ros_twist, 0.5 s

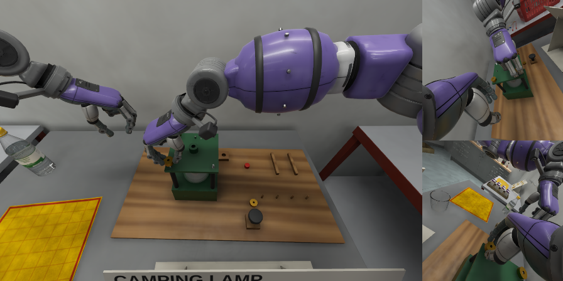R 422 107 954, 0 0 -100, 0 100 0, 17, tips 16 31 124, 23 63 125, 6 62 125, -10 43 56. L 486 239 993, 0 0 -100, -42 91 0, 28, tips 15 -25 124, 24 -68 125, 7 -69 126, -10 -40 66. Base. Head 0 47. Camera 174 0 1287, 68 0 -73, 0 -100 0

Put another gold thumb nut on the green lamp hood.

right_twist: {linear: {x: 0.000, y: 0.000, z: -0.025}, angular: {x: 0.02, y: 0.02, z: 0.00}}
right_gripper: {position: 0.002}
right_thumb: {thumb_x: 0.000, thumb_y: 0.000, thumb_z: 0.000}
right_index: {index_x: 0.000, index_y: 0.000, index_z: 0.000}
right_middle: {middle_x: 0.000, middle_y: 0.000, middle_z: 0.000}
right_ring: {ring_x: 0.000, ring_y: 0.000, ring_z: 0.000}
left_twist: {linear: {x: 0.000, y: 0.000, z: 0.000}, angular: {x: 0.00, y: 0.00, z: 0.00}}
left_gripper: {position: 0.028}
left_thumb: {thumb_x: 0.000, thumb_y: 0.000, thumb_z: 0.000}
left_index: {index_x: 0.000, index_y: 0.000, index_z: 0.000}
left_middle: {middle_x: 0.000, middle_y: 0.000, middle_z: 0.000}
left_ring: {ring_x: 0.000, ring_y: 0.000, ring_z: 0.000}
cmd_vel: {linear: {x: 0.000, y: 0.000}, angular: {z: 0.000}}
head: {pan: 0.00, tilt: 0.00}
